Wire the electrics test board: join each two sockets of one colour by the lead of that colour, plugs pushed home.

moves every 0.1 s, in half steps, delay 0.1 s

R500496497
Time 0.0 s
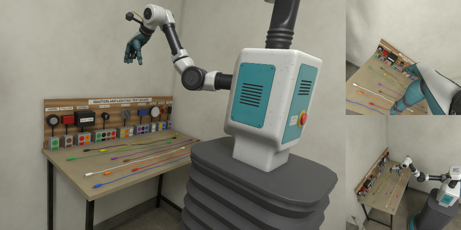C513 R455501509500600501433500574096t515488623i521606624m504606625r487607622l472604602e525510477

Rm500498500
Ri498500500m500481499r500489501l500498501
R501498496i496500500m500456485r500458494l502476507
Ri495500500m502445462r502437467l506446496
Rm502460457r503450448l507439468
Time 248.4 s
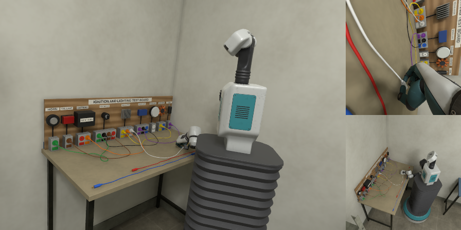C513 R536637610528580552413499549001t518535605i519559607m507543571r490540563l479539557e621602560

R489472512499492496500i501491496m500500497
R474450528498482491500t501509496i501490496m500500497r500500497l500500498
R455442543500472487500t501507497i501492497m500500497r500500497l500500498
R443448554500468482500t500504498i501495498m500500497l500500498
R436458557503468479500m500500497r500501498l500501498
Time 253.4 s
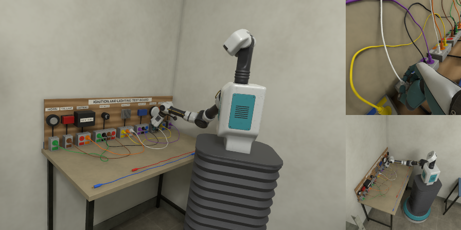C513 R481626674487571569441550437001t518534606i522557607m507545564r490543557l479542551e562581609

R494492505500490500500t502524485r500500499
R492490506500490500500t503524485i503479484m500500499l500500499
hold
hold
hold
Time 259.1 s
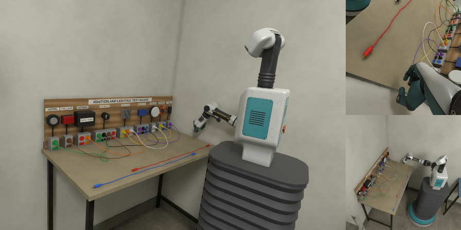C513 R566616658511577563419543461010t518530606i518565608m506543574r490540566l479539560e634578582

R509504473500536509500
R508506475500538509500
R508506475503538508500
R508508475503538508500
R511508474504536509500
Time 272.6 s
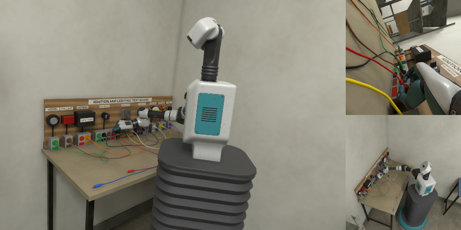C513 R416625607431571511445458428001t520535607i519557607m506545563r490543556l478542551e526573584

R490496507503488505500
R488496508505492504500
R485496510504494502500
R489500502501496502500t501518488i503484490
Rt501515491i503486493
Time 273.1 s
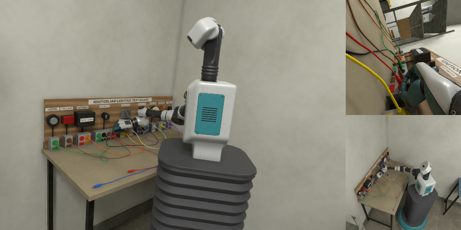C513 R414625609428569508452458423000t520542603i520552604m506545563r490543556l478542551e519574582

Rt498497502i499502503m500498512r500497510l501497509
Rt499499501i500501502m500498510r500497509l501497508
Rt499501500i500499501r500498506l501498505
R498500497t500502499i500500501r500500501
R499496498t499498500i499505502m500500501l500500501
R500496500t499493503i498510503m500500502r500500501
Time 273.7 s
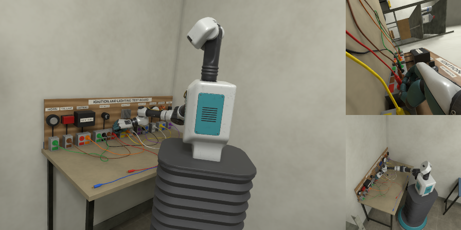C513 R414624609428569508452458423000t519539605i520551605m506543572r490540564l479539558e519574582

Rt499492502i498511503r500500502
R504498495498502497500t499493501i498510502
R508498487495504493500t499494500i500504500
R512500482494506492500t499495500i500501500
R514500478493508493500t500499500
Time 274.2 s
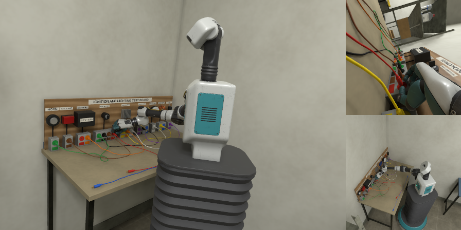C513 R414625608430571508449458424008t517530606i518564608m506543574r490540566l479539559e522574583

R515500480492508491500t500501500
R515500480493508490500
R514502478493508490500
R514502478492508491500
R512500482494506495500
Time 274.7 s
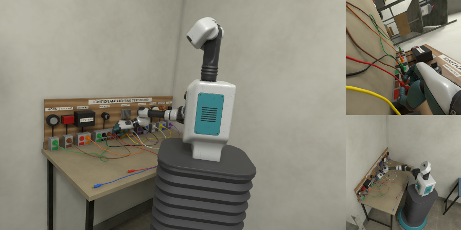C513 R418626603436577507441458431008t517531606i518564608m506543574r490540566l479539559e530572585

hold
hold
hold
R498500497t500504500i500495500
R499502496
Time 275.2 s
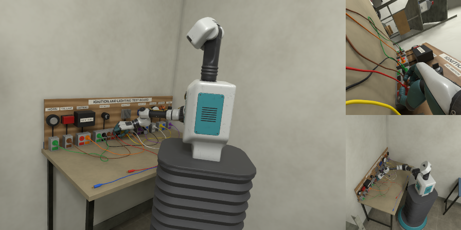C513 R419627602438578507439457433007t517531606i518563608m506543574r490540566l479539559e531572585

R499500496t500504500i501495500
R501498497i501495500
Rt500502500i501495500
Rt500502500i500495500
R500494500t500498500i500499500
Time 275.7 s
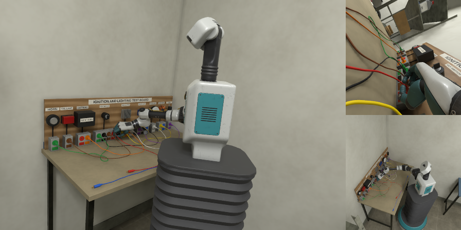C513 R419627602438578507439457433000t517536607i519555608m506543574r490540566l479539559e530572585

R499490503t501503497i501495497m500500499r500500499l500500499
R498490504t501508495i502491494m500500497r500500497l500500497
R496494505i501492496l501500497
R493496505i501492496m500500497r500500497
R493494507t500510496i501491495m500500497r500500497l501501498
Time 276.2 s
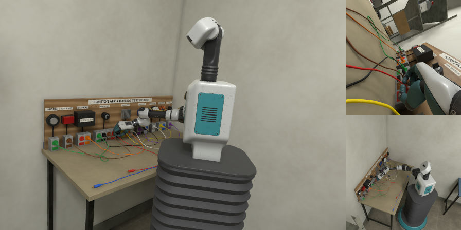C513 R418627602438578507439457433000t519536605i519553608m506543571r490540563l479539557e529572584

Rt500511495i502489494m500500497r500500497l500500498
Rt500513493i501488492m500500497r500500497l500500498
Rt501515492i499487492m500500497r500500497l500500498
Rt501516491i501485490m500500497l500501498
Ri503485490m500500497r500501498l500501498
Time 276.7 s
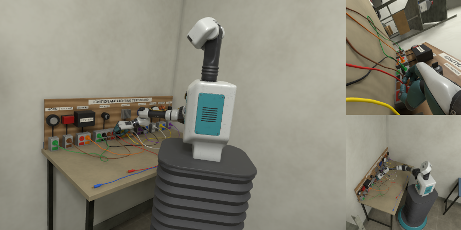C513 R418626603438578507439457433000t519537605i519553608m506543566r490540559l479540553e529573584

R494498502r500501498
R493500500m500501498l500501499
hold
R494498502m500501499r499501499l500501499
hold
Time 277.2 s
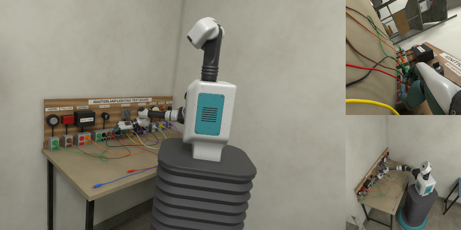C513 R418627602438578507439457433000t519537605i519553608m507544563r490541557l478541551e528573584

hold
R496494505r500502499
R497492507
R496492508
R492494510
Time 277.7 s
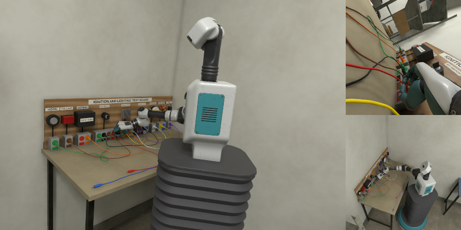C513 R418627603438578507439457433000t519537605i519553608m507545563r490543556l478542551e528573584

hold
R492494510502502499500
hold
hold
R493496507
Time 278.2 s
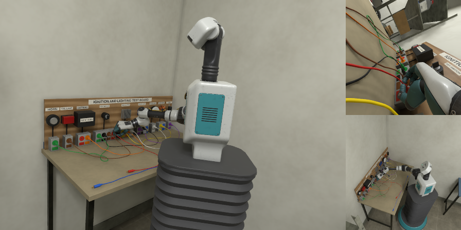C513 R418627603438578507439458433000t519537605i519553607m507545563r490543556l478542551e528573584

R495496506t500515493i503486491
R499496503t499508496i501494495m500500502r500499502l500499501
R503496498t499498500i500506499m500499508r500498506l501498505
Rt499492503i499511500m500499506r500498509l501498508
Rt499491504i499511501r500498507
Rt499493501m500500502r500499505
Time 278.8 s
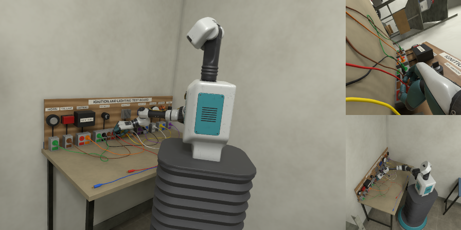C513 R418627603438578508438458434004t518533606i518561607m507544569r490541563l479539557e529572585

Rt499498499i499502500m500500505r500500502
Rr500500501l500500501
Rt500501500i500499500
hold
hold
R505496494
